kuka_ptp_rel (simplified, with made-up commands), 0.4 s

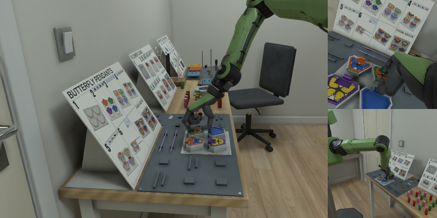R joints -51 108 114 -23 129, 434 -378 23, 5 23 -97, 96 -28 -1, 11, tips 17 28 106, 18 64 108, 7 44 70, -10 41 62. Torso joints 637. Base. Camera 614 507 421, -7 -94 -32, -99 9 -6

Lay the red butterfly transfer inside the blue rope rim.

GRIP(14.6)
SET_thumb({thumb_x 0.0, thumb_y -0.6, thumb_z 0.0})
SET_index({index_x 0.0, index_y 2.9, index_z 0.0})
SET_middle({middle_x 0.0, middle_y 0.0, middle_z 4.6})
SET_ring({ring_x 0.0, ring_y 0.0, ring_z 3.1})
